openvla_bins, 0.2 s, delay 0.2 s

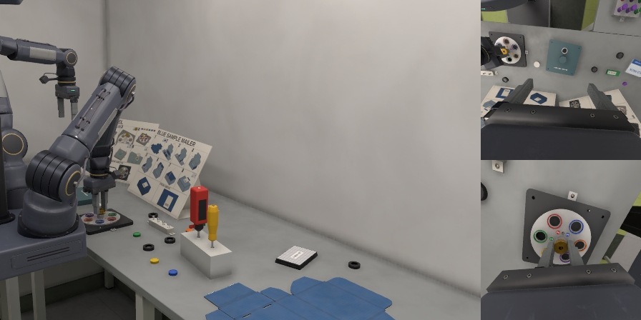R -498 175 1735, -4 97 24, -48 19 -86, 27. L -666 -168 1883, -4 97 23, -67 -20 72, 110. Base. Camera 651, 4 -97 -24

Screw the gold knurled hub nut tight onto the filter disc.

128 128 128 125 208 148 53 128 128 128 128 128 128 255 128 128 128
